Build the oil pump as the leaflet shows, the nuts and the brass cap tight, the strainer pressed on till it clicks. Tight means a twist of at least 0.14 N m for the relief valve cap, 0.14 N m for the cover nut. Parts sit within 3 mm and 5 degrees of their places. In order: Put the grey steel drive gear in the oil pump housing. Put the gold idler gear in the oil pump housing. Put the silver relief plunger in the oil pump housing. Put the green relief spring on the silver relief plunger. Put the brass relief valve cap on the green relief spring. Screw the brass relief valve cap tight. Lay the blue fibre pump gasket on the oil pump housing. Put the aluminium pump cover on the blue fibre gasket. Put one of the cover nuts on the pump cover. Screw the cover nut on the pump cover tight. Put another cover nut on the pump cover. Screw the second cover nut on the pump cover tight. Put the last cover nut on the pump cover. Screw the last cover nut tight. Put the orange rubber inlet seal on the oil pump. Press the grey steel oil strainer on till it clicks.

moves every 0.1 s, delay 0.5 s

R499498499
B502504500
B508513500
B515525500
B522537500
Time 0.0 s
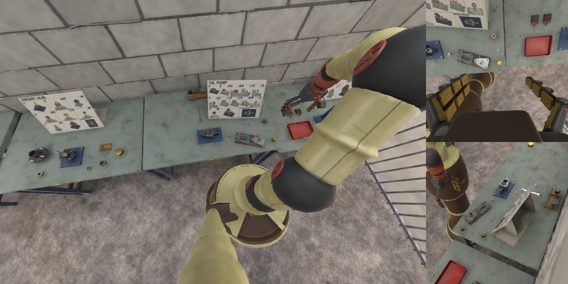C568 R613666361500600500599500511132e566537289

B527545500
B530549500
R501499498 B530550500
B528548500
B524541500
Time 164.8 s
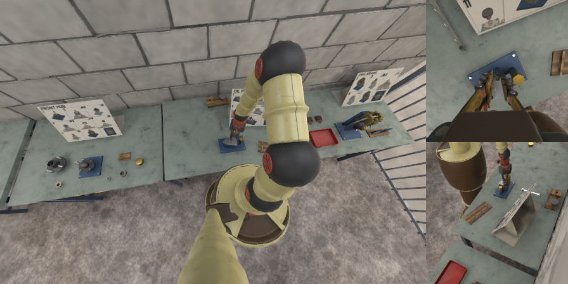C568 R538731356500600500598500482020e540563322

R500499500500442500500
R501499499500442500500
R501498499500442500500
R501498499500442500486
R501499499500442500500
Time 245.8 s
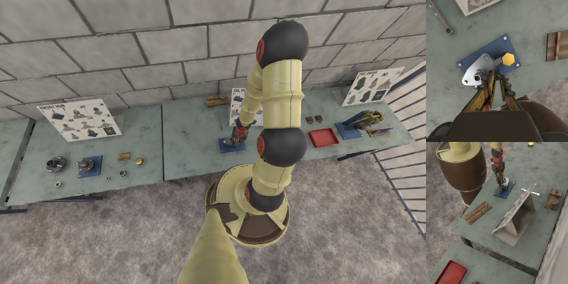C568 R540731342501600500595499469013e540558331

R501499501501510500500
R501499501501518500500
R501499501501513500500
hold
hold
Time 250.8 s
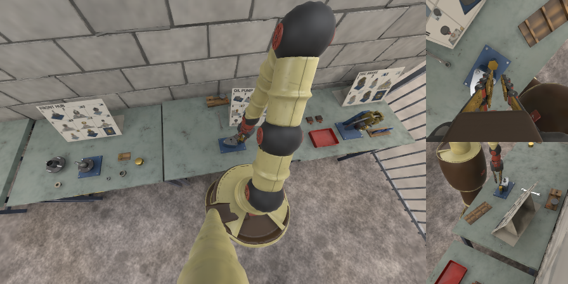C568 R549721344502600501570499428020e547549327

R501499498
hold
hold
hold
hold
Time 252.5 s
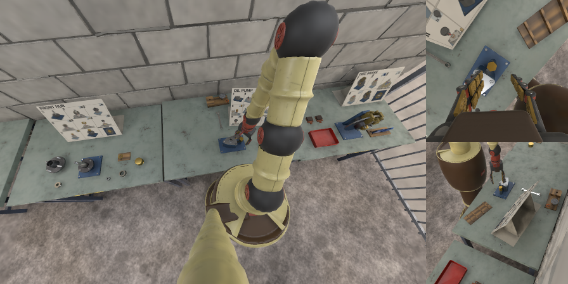C568 R549721344501600501570499429070e547548327

R510496516505499500500
R511495518505499500500
R512495519506499500500
R513494520507498501500
R513493520507498501500
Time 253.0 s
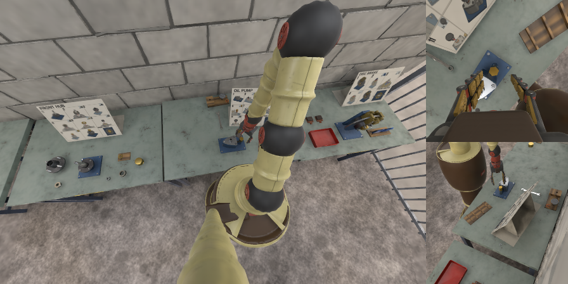C568 R551720348501600505571502430070e549548326

R514492521506498501500
R514492521506497502500
R514491519506497503500
R515490518506497503500
R515491515506497502500
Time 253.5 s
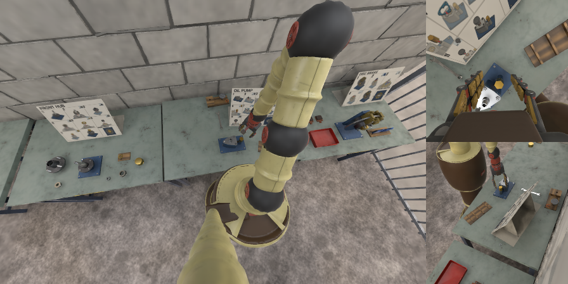C568 R557718358500599515573510432070e554548325

R514491513505497502500
R515491510504496503500
R516492507503496503500
R517493503502496502500
R517493500501496502500
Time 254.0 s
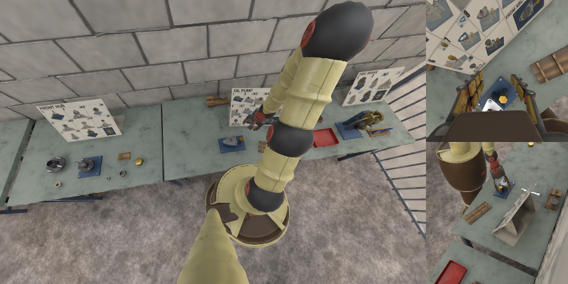C568 R565714369495597526576520438070e561547323

R518494496500497502500
R520495492499497501500
R521496489498496501500
R522497486497497500500
R523498483496498499500
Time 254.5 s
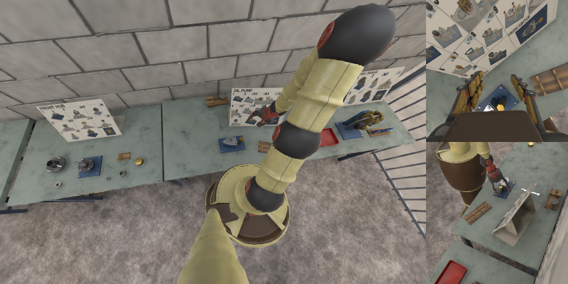C568 R574711375489594531579528445070e569547320

R524498481495498498500
R525499479494498498500
R526500478493498497500
R526500478493499496500
R526499478494499495500
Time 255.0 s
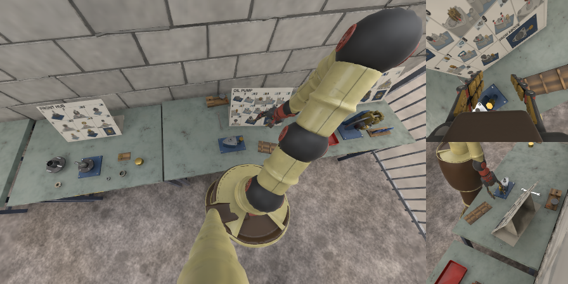C568 R585709371484595528581529450070e577547316

R525499477494499495500
R524499477493500495500
R523499479494500495500
R522498481495500496500
R519498483495501496500
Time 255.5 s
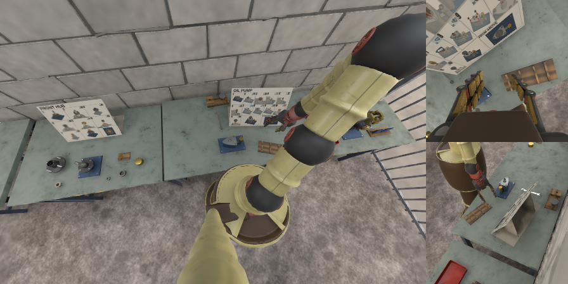C568 R599709360487598517584520450070e583546312

R516498485495501496500
R513498487496500496500
R510498490497500497500
R506498493498500498500
R503498495499500498500
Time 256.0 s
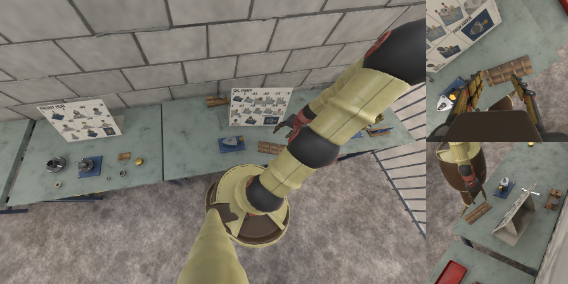C568 R613709349494600507586509449070e587546308

R501498497
hold
hold
hold
hold
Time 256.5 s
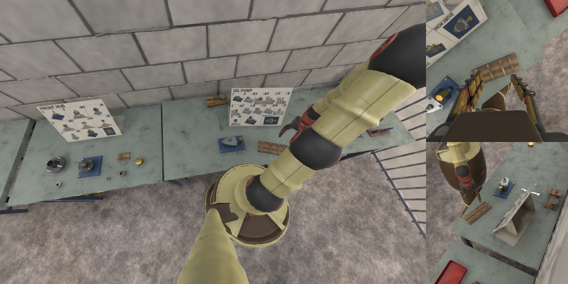C568 R620708343499600500586501448070e589546307

R498498499
R498497499
hold
R499498499
hold
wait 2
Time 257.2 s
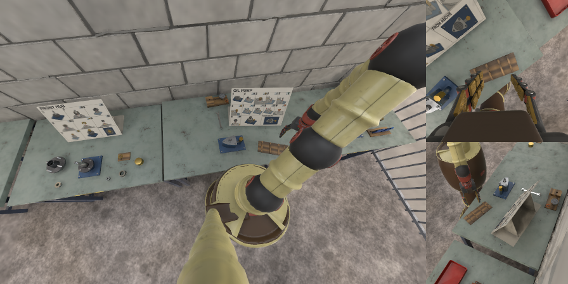C568 R620708343500600500586500448070e589546306

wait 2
R499502499e501506503
R499510499e501513503
R499518499e502521503
R499523499e502525504
R499523499e502525504
R499521498e502524503
R499519498e501522502
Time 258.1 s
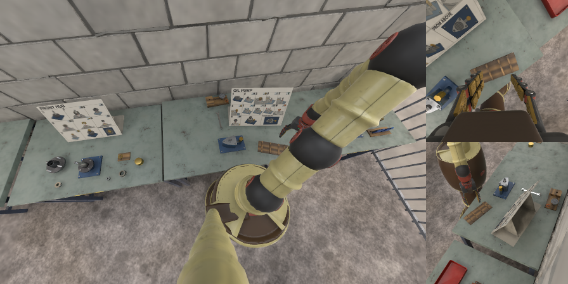C568 R620708343500600500586500448070e589546307

R499518498e500522502
R499518499e501522502
R499516499e500521501
R499510499e497516498
hold
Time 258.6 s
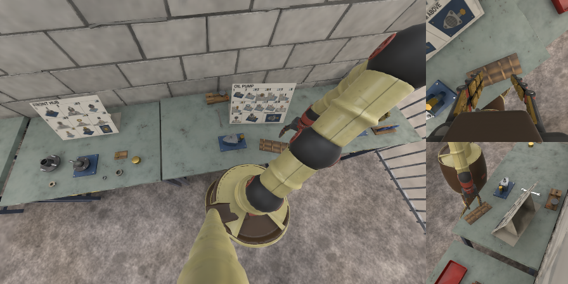C568 R620710343500600500586500448070e589547307

hold
hold
hold
hold
R504499503
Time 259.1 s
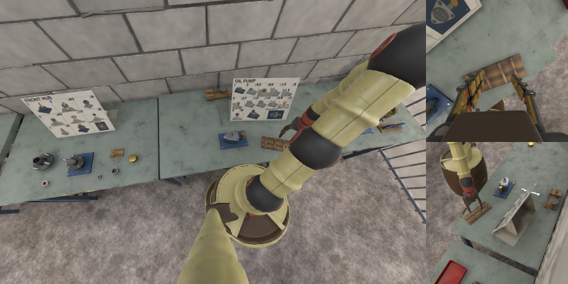C568 R620709343500600500586500448070e589546307

R509498508
R519497516500498500500
R528496523500496500500
R534496529500495500500
R536497532500494500500
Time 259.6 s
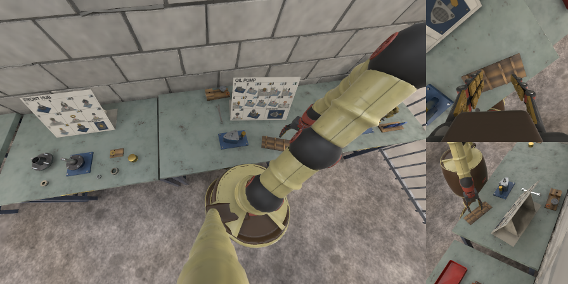C568 R620708343500600500586500448070e588546306

R536499535500493500500
R534500536501491499500
R531502538501490499500
R529503540501489499500
R524506542501488499500
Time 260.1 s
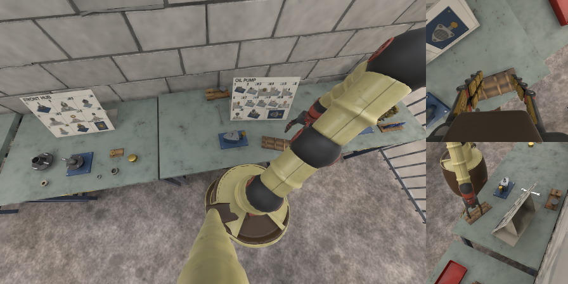C568 R632707353500600500588500453070e593551310

R520509544501488499500
R513512546501488499500
R508513547501488499500
R502515547501488499500
R497516546501489499500
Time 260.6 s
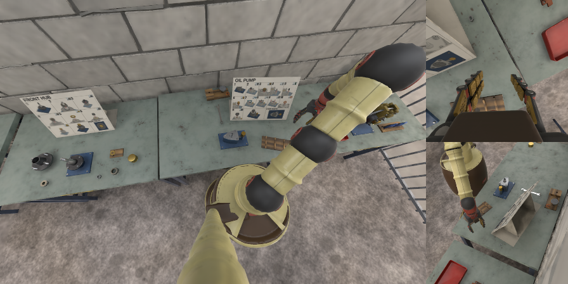C568 R650708373499600499595500468070e601564319

R492516542501490500500
R491514536501492500500
R492510525502494499500
R494505514502497499500
R496500505
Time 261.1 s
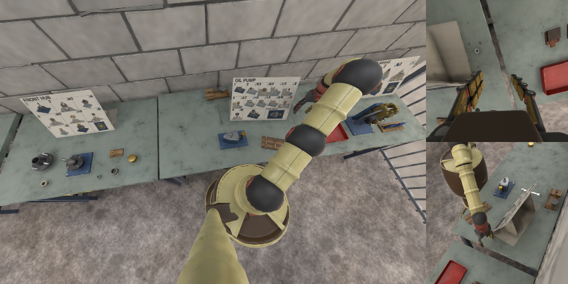C568 R658716398500600499600500491070e605584332

hold
hold
hold
R499499499
R497500498
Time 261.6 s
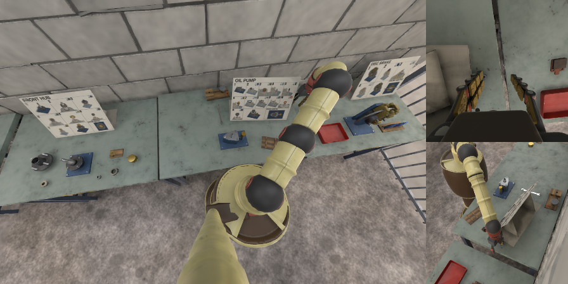C568 R654723415500600499600500504070e603599341

R496500497
R496501496
R496502496500499500500
R496503497
R496502498
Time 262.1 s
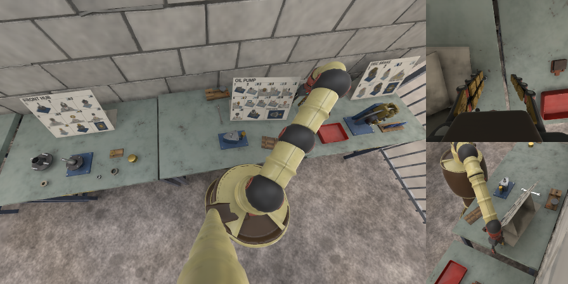C568 R654723416500600500600500504070e603599341

R497503498
R498503498
R499503498
R499502498
R499501499
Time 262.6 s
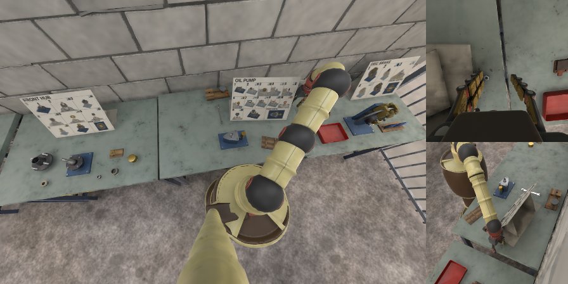C568 R653725415500600500600500505070e603599341

R499500499
R499500499
R499498498
hold
hold
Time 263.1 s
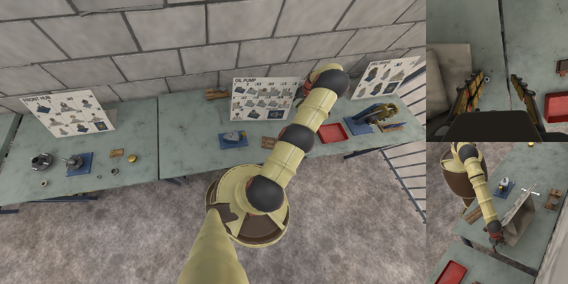C568 R652728415500600500600500505070e603600342

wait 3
R499497499500500499460
R499496499500500499460
R499496499500500500460
hold
hold
R499497499501500500460
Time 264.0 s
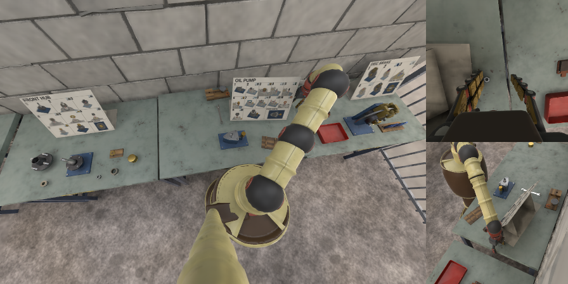C568 R652728415500600500600500505070e603600342

R499497499501500500461
hold
hold
hold
hold
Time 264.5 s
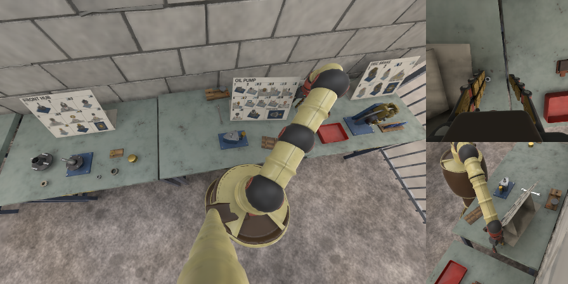C568 R652728415500600500600500505057e603600342

R499498498
hold
hold
hold
R499499499500500500484
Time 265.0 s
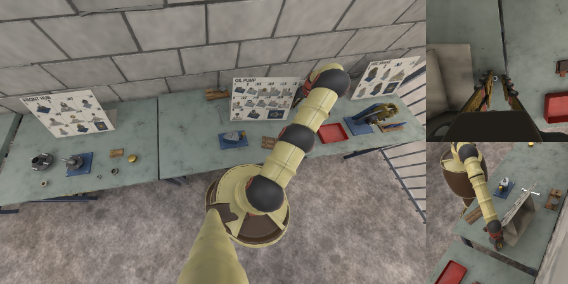C568 R652728415500600500600500505022e603599342

hold
hold
hold
R499498499
hold
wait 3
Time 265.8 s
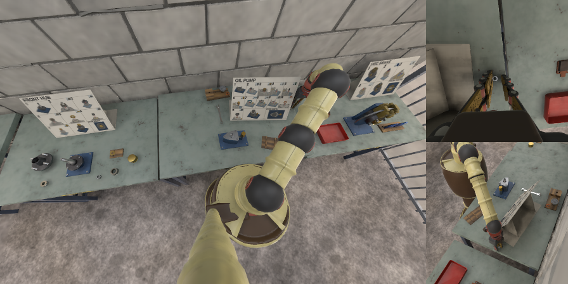C568 R652728415500600500600500505022e603600342

R499493499
R501488497
R507483491500498500500
R512481481500495500500
R511474471500490500500
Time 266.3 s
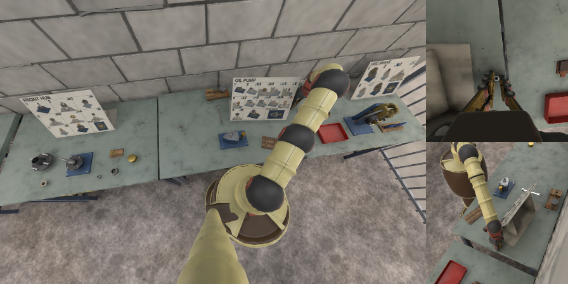C568 R652728415500600500600500505012e603600342

R506467462500485500500
R492464457499479500500
R477464455499475500500
R465468458499474500500
R458472461499473501500
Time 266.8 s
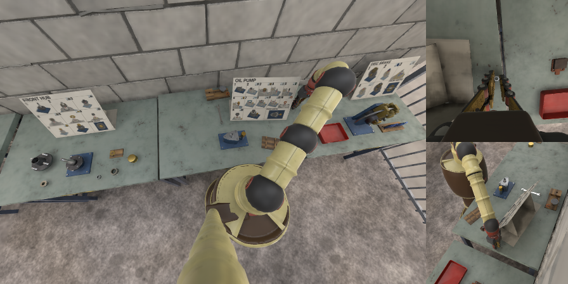C568 R655722411500600500600500508012e604595338

R453476464498472501500
R451478466498473501500
R448480469499473500500
R446482470499472501500
R444484472499471501500
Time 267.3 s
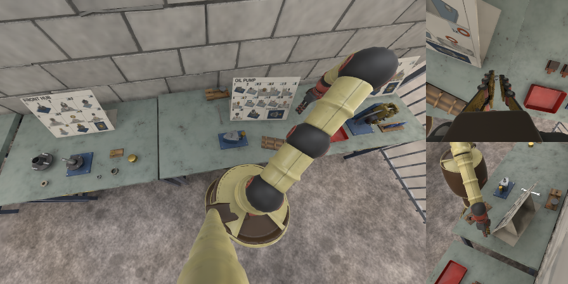C568 R648705390501600501589499546012e598568325

R443486473499471501500
R443487474499471501500
R442488476499470501500
R441490477499469501500
R441492478500468501500
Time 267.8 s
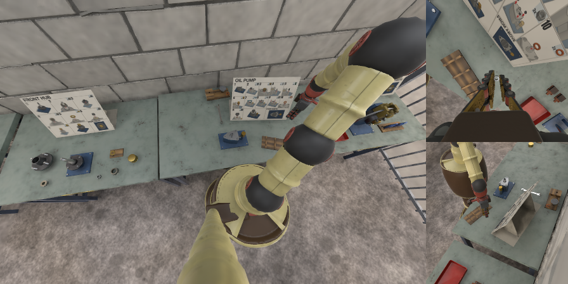C568 R622695373501600501555499584012e582547313

R440494479500466501500
R440495480499465501500
R439497482499464501500
R439500484499463502500
R439503485499462502500
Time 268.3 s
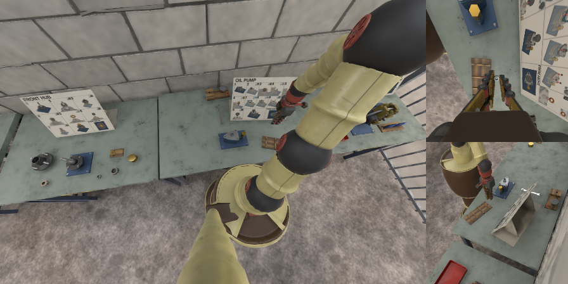C568 R592689360501600500502500600012e565535303

R439505486500461502500e475501497
R439509489500460502500e475504503
R441513491499460502500
R448517496499464502500
R457520500500470502500
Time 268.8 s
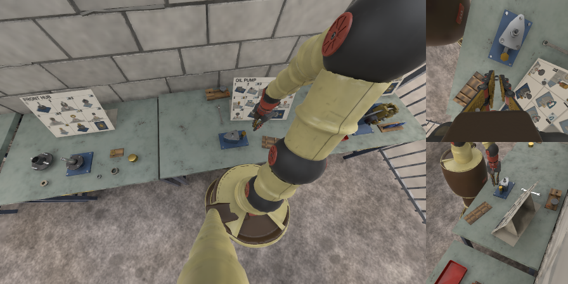C568 R560687351502600500441501580012e550530295

R471519502500479502500
R483517502500486502500
R492515501
R498512500
R501507499
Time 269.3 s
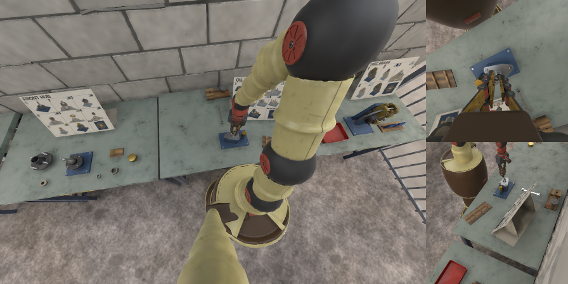C568 R529693346502600500402502522012e537531298

hold
hold
hold
hold
hold
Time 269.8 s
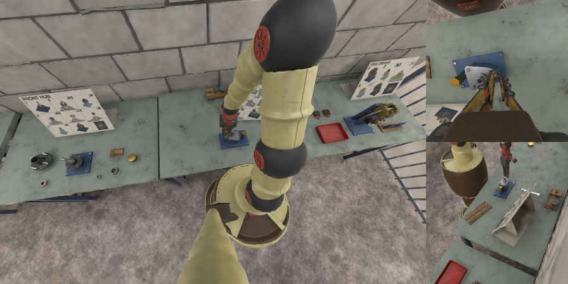C568 R520702346500600500400500499012e530537307

R502499500
hold
R502499500
hold
hold
hold
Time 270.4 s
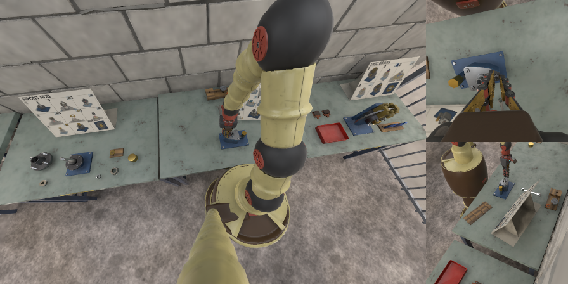C568 R520703347500600500400500499012e530538308

R501502498
R501505498
R501505498
R501503499500502500500
R501501499500517500500
R501500499501533500500
R501499499501541500500
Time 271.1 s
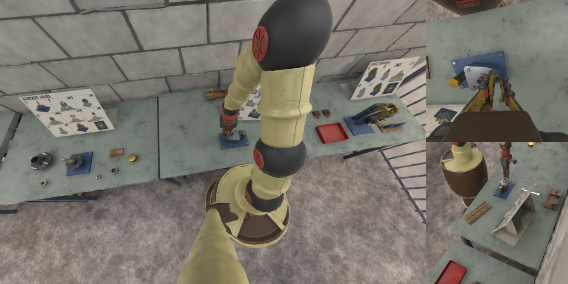C568 R520704347500600500400500499012e530538309

R501500499500542500500
R501500499500542500500
R501500499500542500500
R501500499500542500500
R501500499500543500500
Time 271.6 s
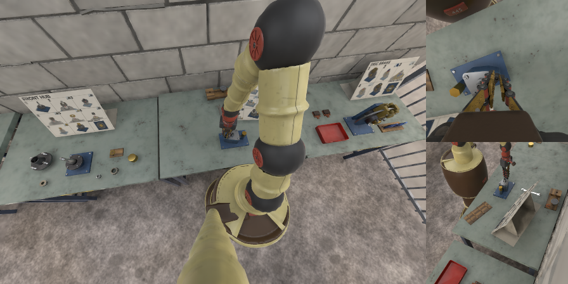C568 R520706346500600500403500524012e530539310

R501500499500542500500
R501500499500542500500
R501500499500542500500
R501500499500542500500
R500500499501542500500
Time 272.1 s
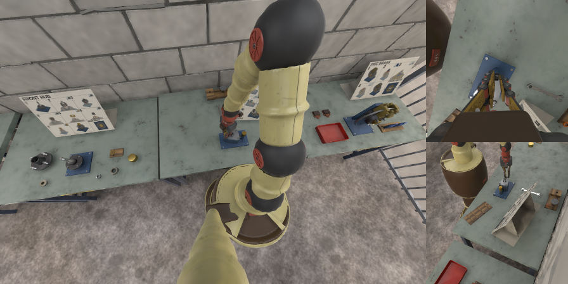C568 R520706347501600500449500586012e529540310

R500499499501543500500
R500499499500543501500
R500499499500542501500
R500500499501542500500
R500500499501542500500
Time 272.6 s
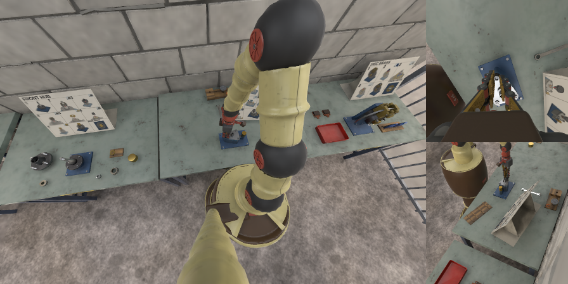C568 R520706347501600500526500597012e530540310

R500499499500542501500
R500499499500542501500
R500500499501542500500
R500500499501542500500
R500500500501542501500
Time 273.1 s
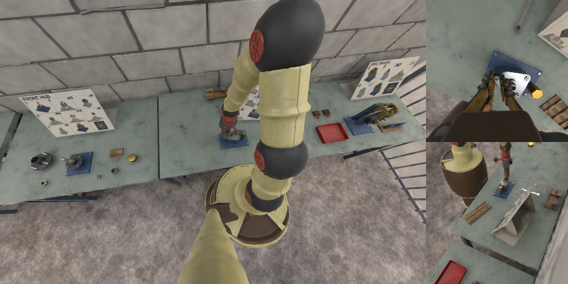C568 R520706347501600500587499549012e529540310

R500499500500542501500
R500499500501543501500
R500499500501543500500
R500499500501542500500
R500499500501542500500
